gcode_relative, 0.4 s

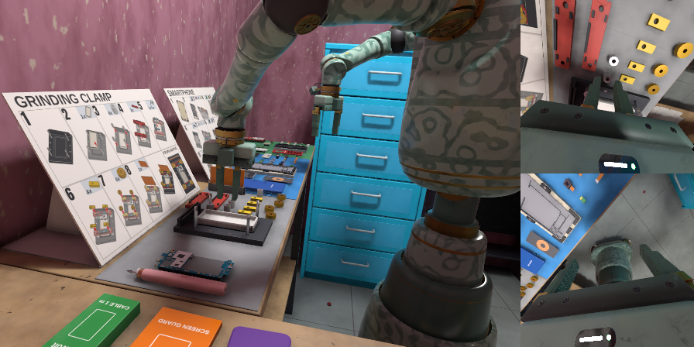R 446 -44 149, 0 0 -100, 0 -100 0, 110. L 359 460 48, 0 0 -100, -80 -60 0, 23. Base. Camera -208 950 310, 67 -70 -27, -71 -70 7

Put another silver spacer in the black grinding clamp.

T2 G91 G1 X0.1 Y-0.4 Z-4.7
